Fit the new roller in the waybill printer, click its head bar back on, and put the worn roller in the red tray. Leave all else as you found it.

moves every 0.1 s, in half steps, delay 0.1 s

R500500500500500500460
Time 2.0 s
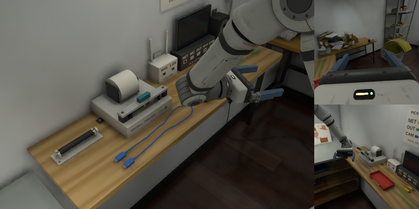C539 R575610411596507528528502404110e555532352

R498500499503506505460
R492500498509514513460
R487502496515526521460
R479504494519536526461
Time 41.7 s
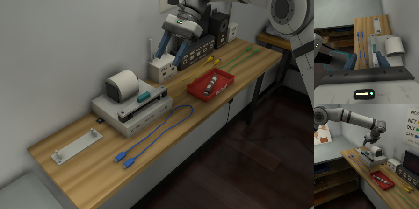C539 R504607434454575453429500571060e564546376

hold
hold
hold
hold
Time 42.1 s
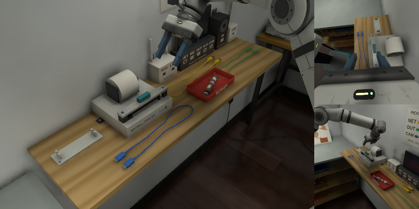C539 R504607433454575453429500571060e564546376

hold
hold
hold
hold
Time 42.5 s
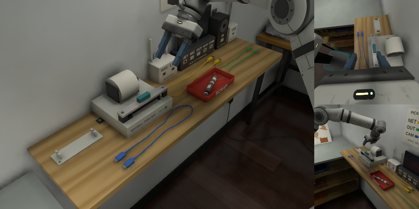C539 R504607433454575453429500571060e564546376

done
